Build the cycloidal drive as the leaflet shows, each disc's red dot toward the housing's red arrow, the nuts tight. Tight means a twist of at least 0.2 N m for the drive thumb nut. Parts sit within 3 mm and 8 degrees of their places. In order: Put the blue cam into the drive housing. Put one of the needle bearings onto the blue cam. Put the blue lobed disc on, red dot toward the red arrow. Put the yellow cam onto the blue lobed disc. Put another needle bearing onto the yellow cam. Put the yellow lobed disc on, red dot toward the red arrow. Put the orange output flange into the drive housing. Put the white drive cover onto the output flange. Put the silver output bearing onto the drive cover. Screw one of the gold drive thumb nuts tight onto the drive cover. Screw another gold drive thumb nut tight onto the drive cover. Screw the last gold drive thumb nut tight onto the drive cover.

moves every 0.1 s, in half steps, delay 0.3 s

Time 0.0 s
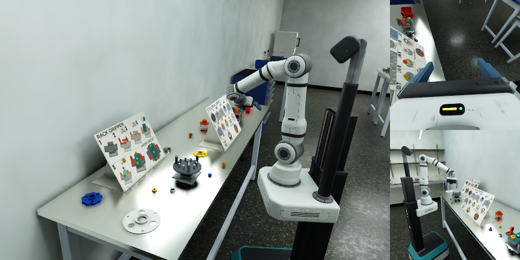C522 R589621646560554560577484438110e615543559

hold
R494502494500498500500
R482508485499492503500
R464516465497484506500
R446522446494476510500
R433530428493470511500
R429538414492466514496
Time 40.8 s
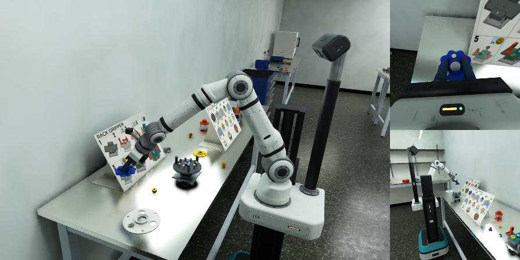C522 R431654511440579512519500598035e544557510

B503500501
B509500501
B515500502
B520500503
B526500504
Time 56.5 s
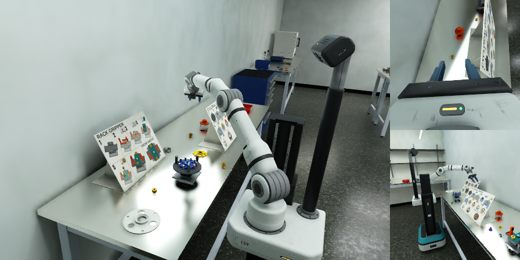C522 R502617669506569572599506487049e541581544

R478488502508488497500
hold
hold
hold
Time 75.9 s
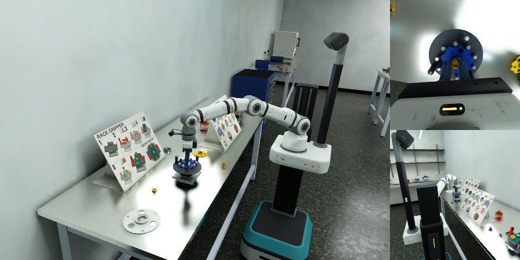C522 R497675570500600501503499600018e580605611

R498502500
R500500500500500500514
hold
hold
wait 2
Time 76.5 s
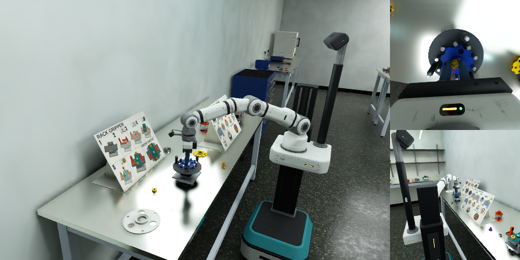C522 R497676570500600500503500600018e580605611

hold
hold
hold
hold
hold
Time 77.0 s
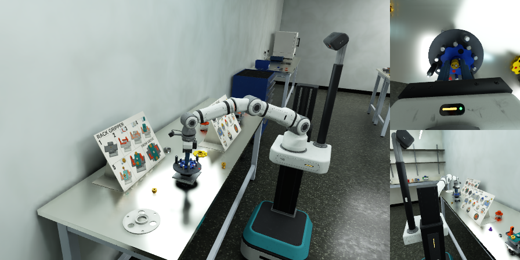C522 R497676570500600500503500600029e580605611

R498492500
R498482500
R498462500
R498442500
R500424512502502502500
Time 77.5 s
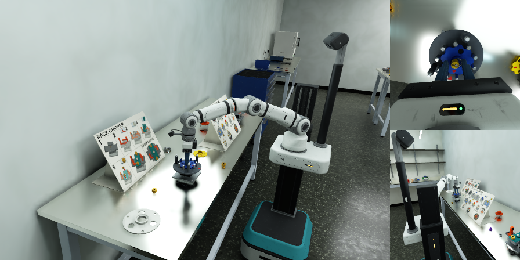C522 R497675570500600500503500600032e580605611

R499416529505506503500
R500412555509514506500
R502416577512520510500
R507422596515524514500
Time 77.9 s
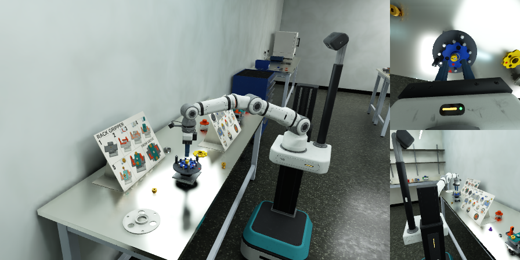C522 R497662572499600501504499600032e581603611

R516426607517524515500
R524430609517524515500
R530432610517522515500
R541436610517522515500
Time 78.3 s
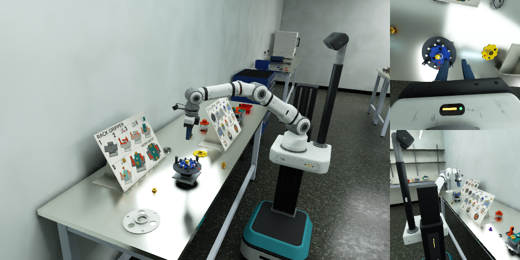C522 R498645589492599511519491598032e586588618

R547440611517520515500
R554446608515520516500
R560450607515518516500
R568456603515516516500
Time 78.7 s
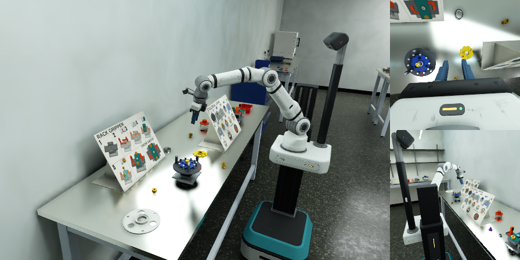C522 R505631612484596525536482592032e600569628

R573460600515516516503
R579466599513516516500
R577472598513514514500
R561482601510516512500
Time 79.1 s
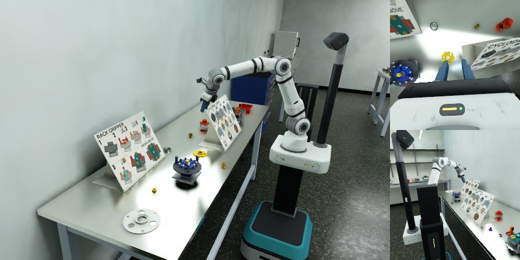C522 R519621635477590537550478584032e618554638

R540492607506518511500
R517500615501520508500
R502502622499520506503
R494506625499522506500
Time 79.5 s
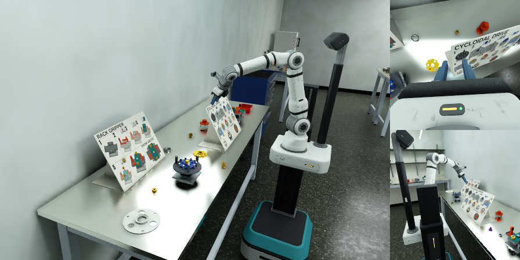C522 R533616656472584547561478576035e637546646

R495508629499524506500
R501506630499524506500
R510504630499522506500
R516504629501522506500
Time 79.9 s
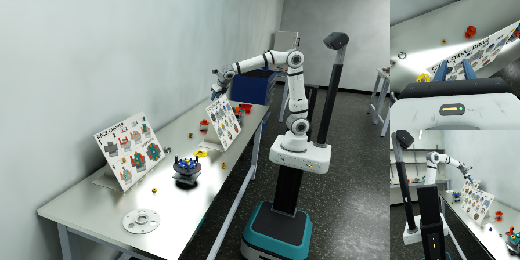C522 R535616682476583550573482566038e640545651

R523504628501522506504
R529506627501522508500
R535504626501520508505
R543504624501520506500
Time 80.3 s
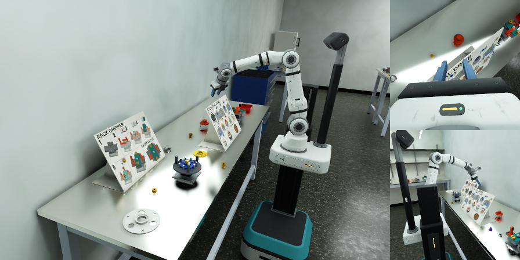C522 R537618709481582553584486553038e637546657

R549504621501522506500
R554504618503522506500
R560502615503520506500
R565502612503520506503
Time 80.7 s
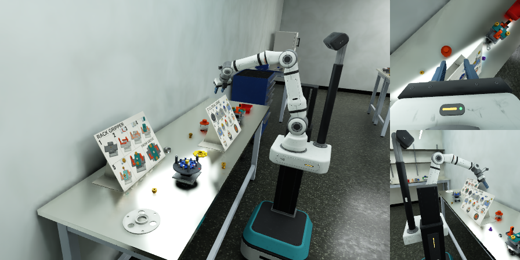C522 R546619736485581556592490539043e637547664

R573502611503520506504
R578504606505520505500
R582504603505520505500
R587502598503520506500
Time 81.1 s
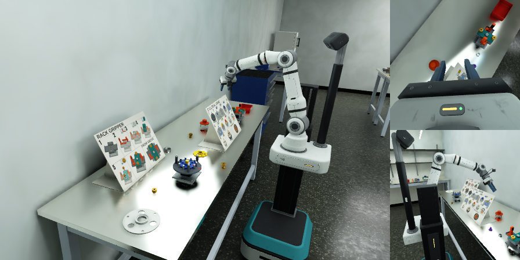C522 R560619760490580559597494525047e637548670

R590504593503520506500
R586510580505518505500
R575522568505516503503
R555542547504512501500
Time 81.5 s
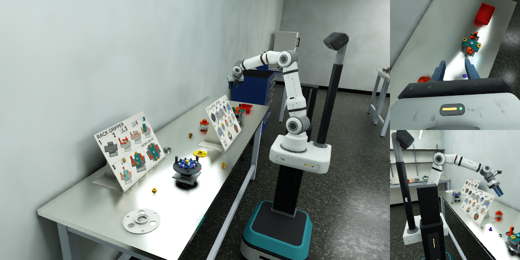C522 R578620781495579562599498510047e640548677

R534562528502508500500
R514578512
R503586504
R500590502
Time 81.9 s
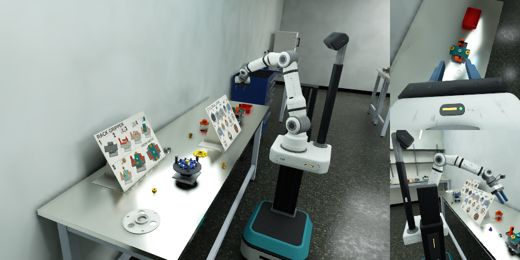C522 R593627793500577564600500500050e642550683

R500592500
R500592500
R498590500
R498584498
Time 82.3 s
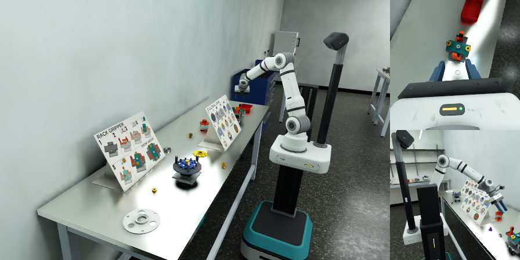C522 R594645794501577564600500499050e639553689

R500574498
R500554498
R500536498500500502500
R500516498
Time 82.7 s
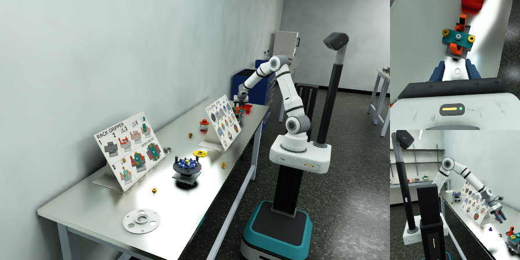C522 R594664794501577564600499499050e633558696

hold
hold
R502516500
R502538500502500500497
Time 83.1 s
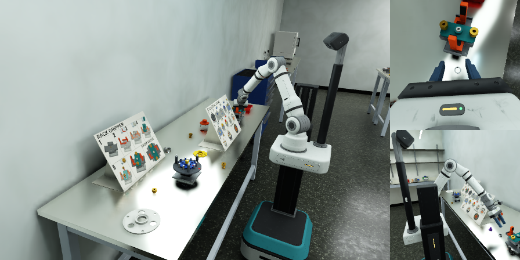C522 R594670794501577564600500499050e631561700

R504562499
R504574499500500500496
R504572499
R502562500
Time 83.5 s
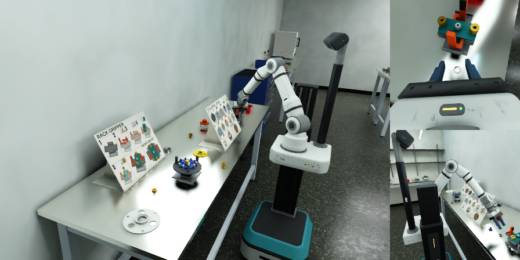C522 R594676794501576565600500499047e630563702

R502544498
R502528498
R500512498
hold
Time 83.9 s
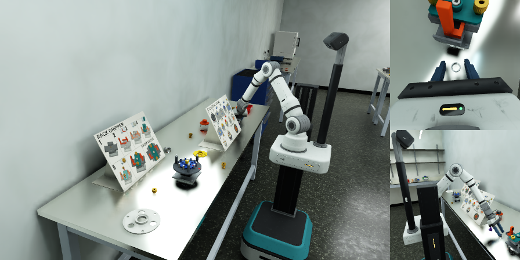C522 R595690793501577564600500498046e625570709

hold
R500498500500500500460
R500500500500500500460
R500500500500500500460
R500500500500500500460
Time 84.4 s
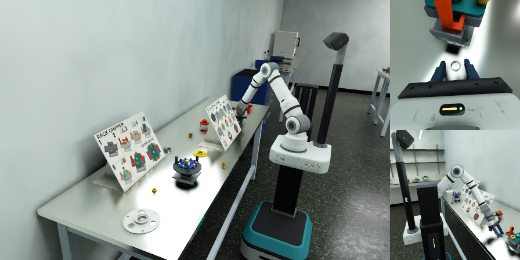C522 R595693793501577564600500498046e624572711

R500498500500500500467
hold
hold
R500500500
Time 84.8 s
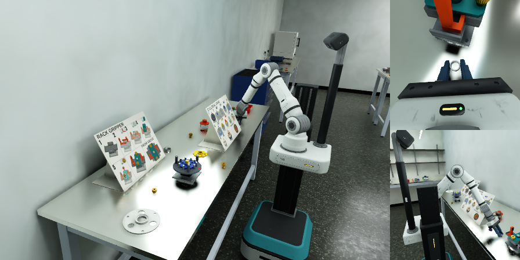C522 R595693793501577564600500498025e624572711

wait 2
R500492500
R500480500
R500460500
R502440500502500498500
R502420500
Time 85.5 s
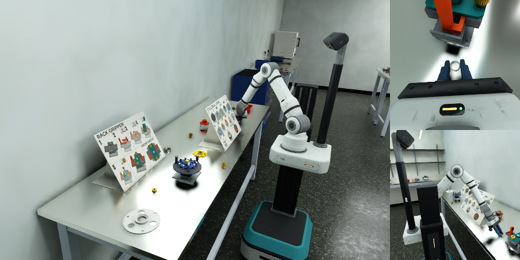C522 R595692793501577564600500499024e624571710

R500406498
R500398498
R500396500
R500398500
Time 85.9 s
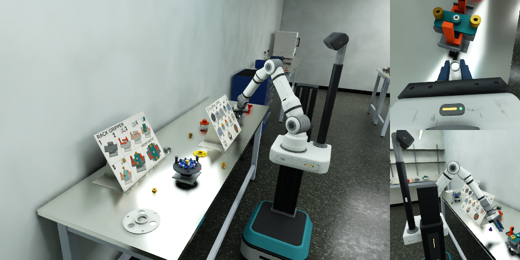C522 R595678793501576565600499499024e628565705

R500398500
R500396498
R500396498
R497400494498500500500
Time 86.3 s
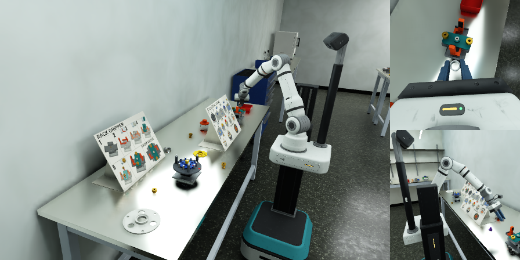C522 R595656793501576565600500499024e635556694

R494408489498498500500
R480424469500494500500
R464446448500490498500
R447472420500486498500
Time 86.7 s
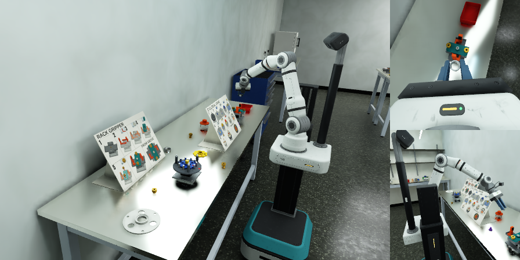C522 R594634793501576564600500499024e641551686

R439492399500482498500
R438502385502478500500
R443508380500478500500
R449512377500476500500
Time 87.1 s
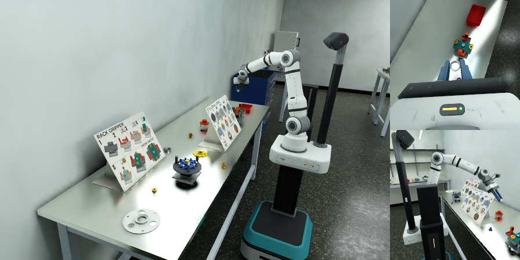C522 R585625780496576564600499507024e644548677

R457512374500476498500
R466514370500476498500
R474516369500474500500
R482518369500474500500
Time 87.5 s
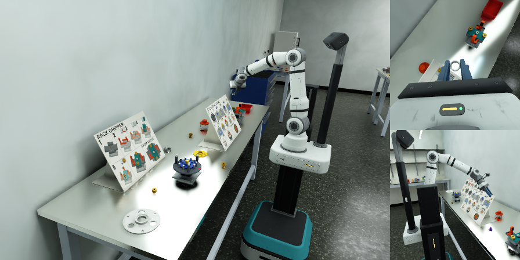C522 R574626754486576564597498524024e648545665

R492520367500472500500
R500524368500472500500
R508526368498470500500
R517530371498470498500
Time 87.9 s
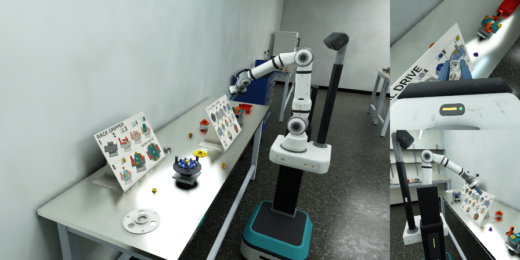C522 R569629727475575561591497541024e656543656

R522530376500470498500
R508526389500468500500
R484518401498470500500
R447508412496472499500
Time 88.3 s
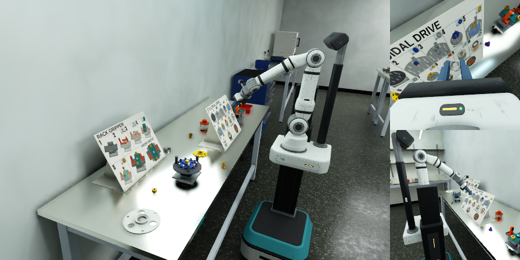C522 R571635699463575555580496559024e669543650

R416498418496474499500
R398494421498474498500
R391494418498474498500
R390498412498474500500
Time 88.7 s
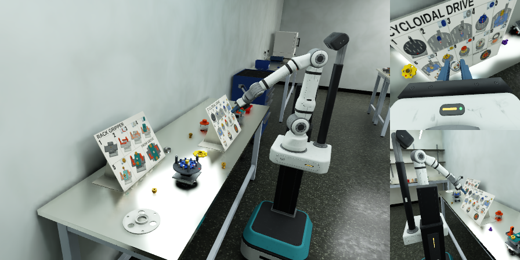C522 R565637679453575546566496575024e672543652

R394502408498476500500
R401506404498476500500
R406508399498476500500
R411512394496476501500
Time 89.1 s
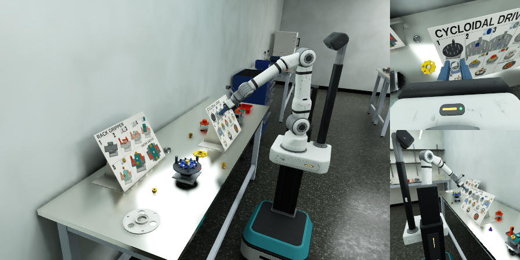C522 R542636661446576536552496586024e655543651

R417514389496476501500
R424518386498476500500
R430522383498476500500
R435524380498476500500
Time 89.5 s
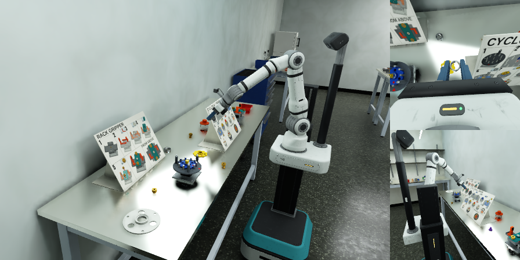C522 R523638640442577525537497593024e638546646

R441526379498476500500
R449530377498476502500
R455534374498476502500
R462536371498478500500
